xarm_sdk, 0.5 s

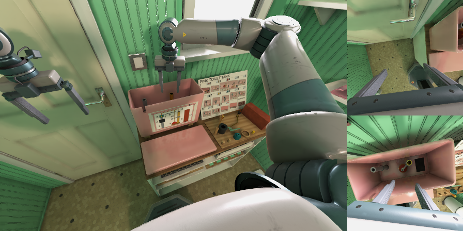R 620 -184 1102, 2 1 -100, -34 -94 -2, 71. L 553 263 1135, 0 0 -100, 0 -100 0, 128. Base. Head -20 48. Camera 130 -26 1470, 63 -23 -75, -34 -94 0
right.set_servo_cartesian([619.6, -183.9, 1101.8, -179.1, -0.6, -19.8])
right.set_gripper_position(473)
left.set_servo_cartesian([553.2, 263.0, 1134.8, 179.9, 0.1, 0.1])
left.set_gripper_position(850)
base.move(0.0, 0.0, 0.0)
head.move(-19.9, 48.0)

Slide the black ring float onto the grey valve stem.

right.set_servo_cartesian([543.1, -328.5, 1106.6, -179.7, 0.0, -28.4])
left.set_servo_cartesian([553.6, 262.8, 1134.6, 180.0, 0.1, 0.1])
